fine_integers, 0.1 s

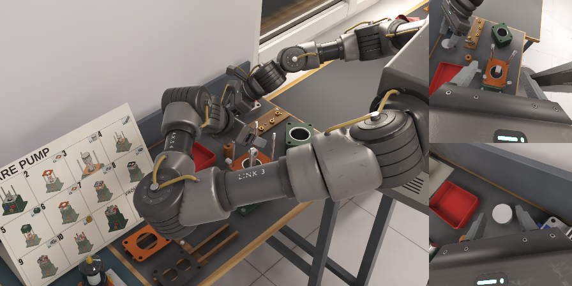R 673 -92 72, 58 41 -70, 58 -82 0, 64. L 456 78 233, -8 -70 -71, -99 11 0, 94. Camera -101 934 1128, 45 -59 -67, -79 -61 0
67270,-9173,7213,-25750,-8154,-10755,6378,45606,7814,23265,16547,-18427,6795,9399

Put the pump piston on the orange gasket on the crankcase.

67224,-9360,7212,-25733,-8125,-10763,6378,44141,2222,24045,17780,-17689,7231,9399
